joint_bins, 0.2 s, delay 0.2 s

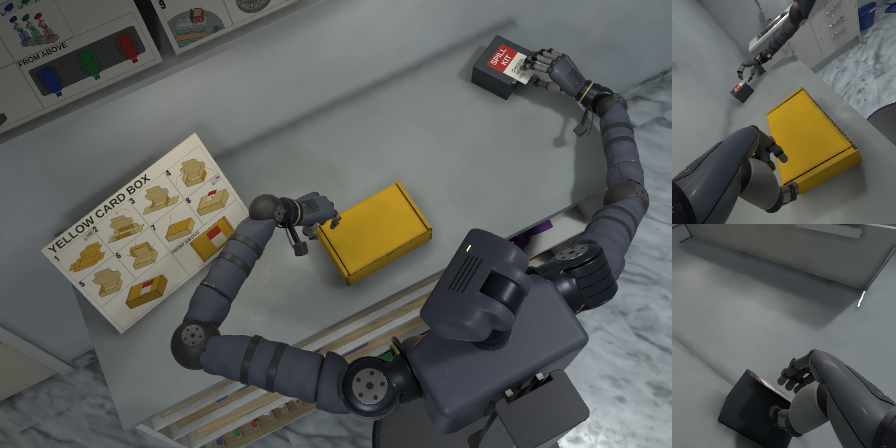R joints 34 50 -18 37 -20 61 70, 646 -522 926, 78 40 -49, 43 22 87, 30, tips 15 24 124, 21 69 125, 4 69 125, -12 70 122, -28 72 110. L joints 97 52 -102 104 -63 53 138, 485 137 972, -2 0 -100, -9 100 0, 18, tips 15 -24 124, 15 -70 126, 6 -43 74, -10 -40 66, -22 -39 59. Torso joints 685. Base. Camera -202 301 2530, 40 -11 -91, -45 -89 -9

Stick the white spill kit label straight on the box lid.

128 128 128 128 128 128 128 45 128 130 128 128 125 128 128 126 128 128 125 128 128 124 128 128 128 128 128 128 128 128 47 128 128 128 128 128 128 128 128 128 128 128 128 128 128 128 128 128 128 128
